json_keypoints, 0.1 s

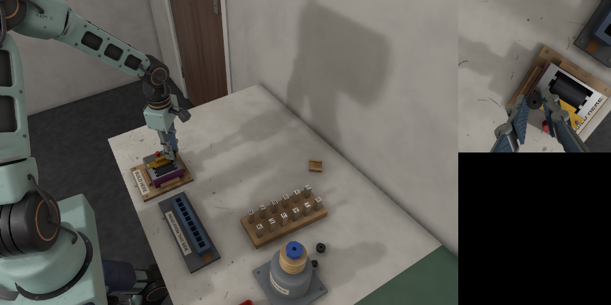R 347 311 85, -1 1 -100, -61 -79 0, 22. Base. Camera 275 -428 779, 23 66 -71, 92 -39 -6
{"arm": {"points": [348.6, 309.6, 205.2, 359.9, 327.3, 85.2, 334.1, 293.9, 85.2]}, "base": [0.0, 0.0, 0.000]}

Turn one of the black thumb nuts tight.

{"arm": {"points": [350.1, 309.5, 205.3, 357.7, 334.4, 85.3, 338.8, 285.6, 85.3]}, "base": [-0.1, -0.2, 0.000]}
